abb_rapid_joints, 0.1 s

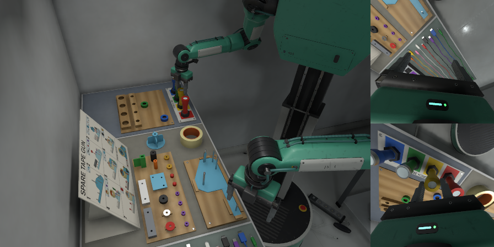R joints -44 14 47 115 38 -89 -27, 120 -574 117, 0 0 -100, 10 100 0, 41. L joints 72 15 -87 73 74 -83 59, 651 32 253, 0 0 -100, 0 100 0, 110. Torso joints 931. Base. Camera 1105 118 929, -62 -42 -66, -57 82 1
T_ROB_R: MoveAbsJ [-43.6,13.9,47.1,114.9,38.5,-88.9,-27.4], vmax, fine, tool0;
T_ROB_R: g_MoveTo 40.9;
T_ROB_L: MoveAbsJ [71.9,15.3,-87.5,73.3,73.9,-82.9,58.7], vmax, fine, tool0;
T_ROB_L: g_MoveTo 110.0;
Set_torso [930.8];
Set_base [0.0,0.0,0.0];

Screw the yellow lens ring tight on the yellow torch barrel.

T_ROB_R: MoveAbsJ [-36.9,8.5,52.1,114.9,33.1,-94.6,-7.9], vmax, fine, tool0;
T_ROB_R: g_MoveTo 34.9;
T_ROB_L: MoveAbsJ [72.1,15.2,-87.4,73.4,74.0,-83.1,58.8], vmax, fine, tool0;
Set_torso [928.9];
